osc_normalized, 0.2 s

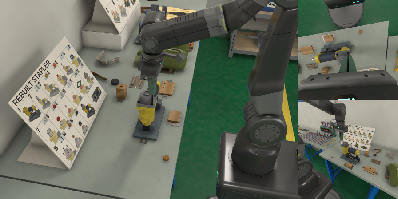R 423 -35 1020, 0 0 -100, 8 100 0, 3. Base. Camera 261 821 1673, 15 -77 -62, -98 -20 1

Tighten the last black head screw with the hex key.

[-0.001, 0.000, -0.008, 0.000, 0.000, 0.003, 1.00, 0.000, 0.000, 0.000]
